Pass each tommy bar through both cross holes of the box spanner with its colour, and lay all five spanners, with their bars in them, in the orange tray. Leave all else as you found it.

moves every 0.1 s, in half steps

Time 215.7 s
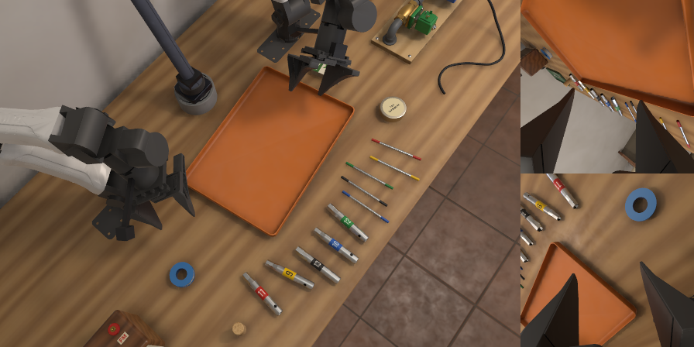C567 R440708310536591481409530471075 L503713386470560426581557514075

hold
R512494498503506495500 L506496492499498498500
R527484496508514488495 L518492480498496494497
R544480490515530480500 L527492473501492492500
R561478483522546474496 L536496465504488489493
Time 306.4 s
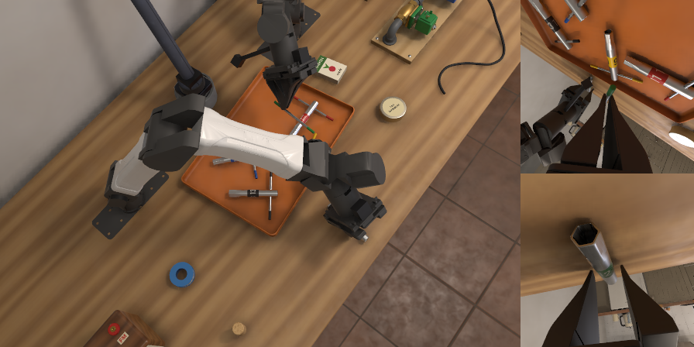C567 R530737311545578456568502573032 L490713375517568429556553564005

R495542497
hold
R493538498502498506468
hold
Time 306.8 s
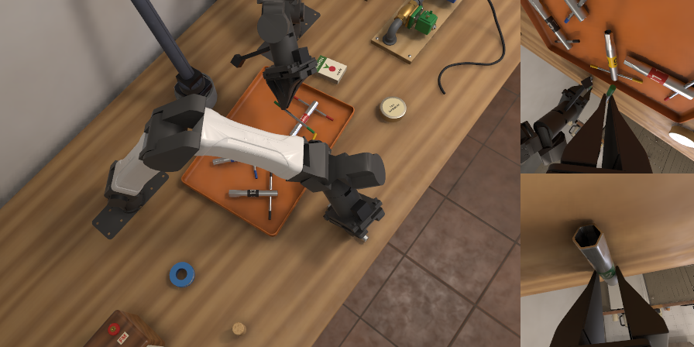C567 R530737310545577456568502573016 L490713375517568429556553564005

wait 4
R498486507502500499500 L497502497
R499440514498500494500 L499498498498500501500
R480420532504490499500 L500496500
R461408547511476504500 L499496498
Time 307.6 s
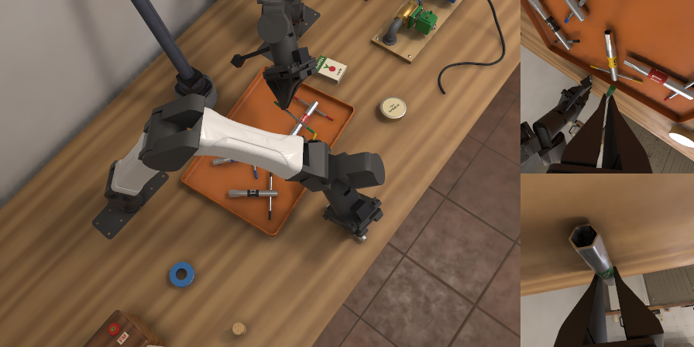C567 R529736311545578456568503574016 L490713375517568429556553564005

R466396554520458496500 L494496499498502501500
R476400556530444489500 L492496499498504504500
R464432561537434495500 L490488500495504504500
R448466566542426504500 L492482499494504505500
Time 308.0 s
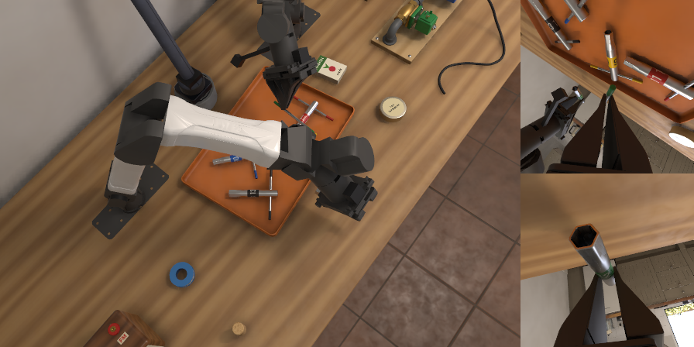C567 R526723317554580472554493584016 L490713375517568429556553564005

R442482568545422507500 L492480499491504505500
R442484574546418506500 L492480499
R454478579548416502500
R468470581550416498500 L492488499
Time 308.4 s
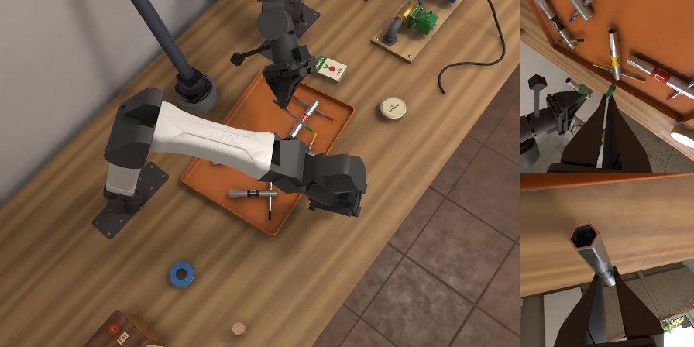C567 R520724324554584505526478594016 L489711375516567427556555562005

R471462581550416495500
R471456578550418492500 L493490501
R473458577550418492500 L492490499495504504500
R464472579550418495500
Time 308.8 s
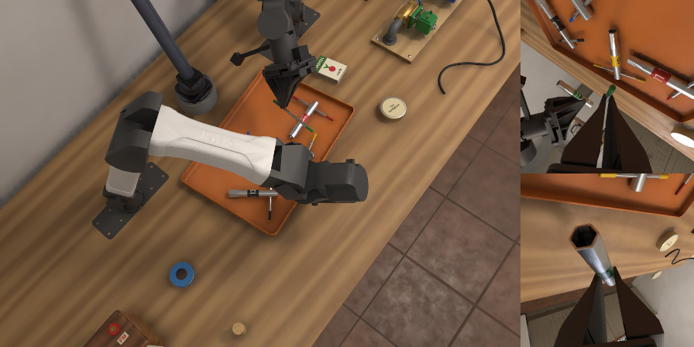C567 R517718334547577543488458590016 L489711375516567427556555562005

R456484588551418499500
R452488599552416501500 L493488498
R453486601552420501500 L492478494493502504500
R456484598551424499500 L491468489490502503509
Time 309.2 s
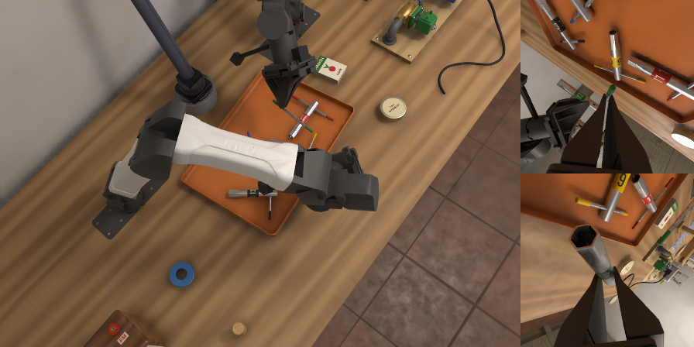C567 R513717345527566570459442571016 L489711375515567427556555562005

R460484590544436500500 L491464489
R463484572537450501500 L492466491
R470486545525468502500 L496480493494502502500
R478486521515484503500 L500494497498500501500
